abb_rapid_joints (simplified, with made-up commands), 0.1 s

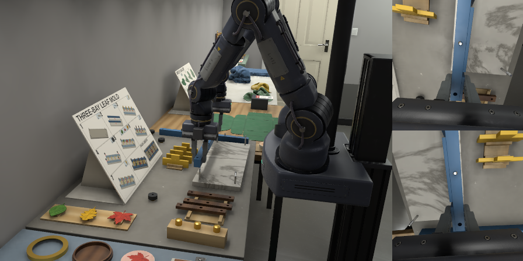R joints -3 27 -4 122 -32 35 -63, 375 -211 98, 0 1 -100, 100 -1 0, 22. L joints -18 33 -4 119 -30 37 -51, 381 129 99, 0 1 -100, -100 2 0, 22. Torso joints 588. Base. Camera 191 1263 570, 17 -94 -31, -98 -19 3
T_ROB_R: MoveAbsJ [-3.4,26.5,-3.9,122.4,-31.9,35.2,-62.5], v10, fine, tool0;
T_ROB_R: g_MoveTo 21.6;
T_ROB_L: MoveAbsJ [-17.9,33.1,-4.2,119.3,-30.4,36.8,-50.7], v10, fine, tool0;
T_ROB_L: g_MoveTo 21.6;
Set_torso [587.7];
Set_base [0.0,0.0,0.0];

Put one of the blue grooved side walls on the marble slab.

T_ROB_R: MoveAbsJ [-0.3,26.2,-5.4,123.0,-33.2,33.7,-65.1], v200, fine, tool0;
T_ROB_R: g_MoveTo 0.2;
T_ROB_L: MoveAbsJ [-20.6,35.7,-3.7,119.2,-30.3,35.2,-47.4], v200, fine, tool0;
T_ROB_L: g_MoveTo 0.0;
Set_base [-0.1,-0.1,0.0];
